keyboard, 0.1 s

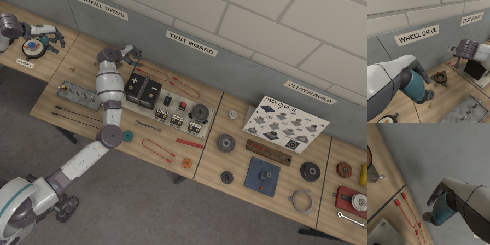R -61 1443 852, 68 72 -14, 26 -7 96, 12, tips 22 36 154, 23 80 155, 8 55 93. L -480 1288 805, 31 92 -23, -57 -1 -82, 11, tips 21 -36 153, 23 -80 155, 9 -54 93. Base. Camera 1585, 14 94 30, 99 -15 0

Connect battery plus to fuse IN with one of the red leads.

R> a3 f20 w5 e2 j1 x1 L> a1 w2
